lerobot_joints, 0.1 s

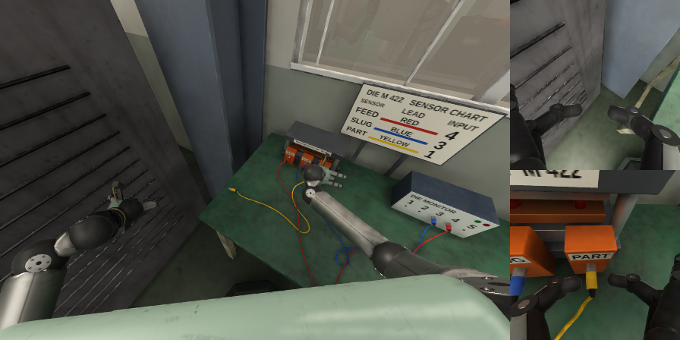R joints 17 28 -38 90 54 -73 109, 618 -389 48, 50 -53 -69, -62 -77 14, 32, tips 0 -26 129, 23 102 129, 0 24 131, -23 100 131. L joints -23 32 24 135 -53 -52 155, 476 370 167, 75 6 -66, 0 -100 -9, 31, tips 0 25 129, 23 -102 129, 0 -24 131, -23 -103 129. Torso joints 767. Base. Camera 129 -7 718, 63 -6 -77, -9 -100 0
{"right_j1.pos": 17.1, "right_j2.pos": 28.2, "right_j3.pos": -37.7, "right_j4.pos": 89.6, "right_j5.pos": 53.6, "right_j6.pos": -73.0, "right_j7.pos": 109.0, "right_grip.pos": 25, "right_thumb_x.pos": 0.0, "right_thumb_y.pos": -25.9, "right_thumb_z.pos": 128.7, "right_index_x.pos": 23.0, "right_index_y.pos": 102.3, "right_index_z.pos": 129.4, "right_middle_x.pos": 0.0, "right_middle_y.pos": 23.7, "right_middle_z.pos": 130.9, "right_ring_x.pos": -23.0, "right_ring_y.pos": 100.4, "right_ring_z.pos": 131.2, "left_j1.pos": -23.0, "left_j2.pos": 32.2, "left_j3.pos": 23.5, "left_j4.pos": 135.3, "left_j5.pos": -52.8, "left_j6.pos": -52.4, "left_j7.pos": 155.4, "left_grip.pos": 25, "left_thumb_x.pos": 0.0, "left_thumb_y.pos": 25.4, "left_thumb_z.pos": 128.9, "left_index_x.pos": 23.0, "left_index_y.pos": -102.3, "left_index_z.pos": 129.3, "left_middle_x.pos": 0.0, "left_middle_y.pos": -23.8, "left_middle_z.pos": 130.9, "left_ring_x.pos": -23.0, "left_ring_y.pos": -102.7, "left_ring_z.pos": 129.0, "t1.pos": 766.9, "forward.pos": 0.0, "left.pos": 0.0, "turn_left.pos": 0.0}

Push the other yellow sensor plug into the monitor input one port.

{"right_j1.pos": 17.5, "right_j2.pos": 30.6, "right_j3.pos": -39.4, "right_j4.pos": 91.0, "right_j5.pos": 49.9, "right_j6.pos": -74.8, "right_j7.pos": 114.2, "right_grip.pos": 26, "right_thumb_x.pos": 0.0, "right_thumb_y.pos": -25.8, "right_thumb_z.pos": 129.4, "right_index_x.pos": 23.0, "right_index_y.pos": 102.2, "right_index_z.pos": 129.5, "right_middle_x.pos": 0.0, "right_middle_y.pos": 24.2, "right_middle_z.pos": 130.4, "right_ring_x.pos": -23.0, "right_ring_y.pos": 103.3, "right_ring_z.pos": 128.3, "left_j1.pos": -23.0, "left_j2.pos": 32.3, "left_j3.pos": 23.5, "left_j4.pos": 135.3, "left_j5.pos": -52.9, "left_j6.pos": -52.4, "left_j7.pos": 155.5, "left_grip.pos": 25, "left_thumb_x.pos": 0.0, "left_thumb_y.pos": 25.3, "left_thumb_z.pos": 128.9, "left_index_x.pos": 23.0, "left_index_y.pos": -102.2, "left_index_z.pos": 129.4, "left_middle_x.pos": 0.0, "left_middle_y.pos": -23.9, "left_middle_z.pos": 130.9, "left_ring_x.pos": -23.0, "left_ring_y.pos": -103.1, "left_ring_z.pos": 128.6, "t1.pos": 766.7, "forward.pos": 0.1, "left.pos": -0.1, "turn_left.pos": 0.0}
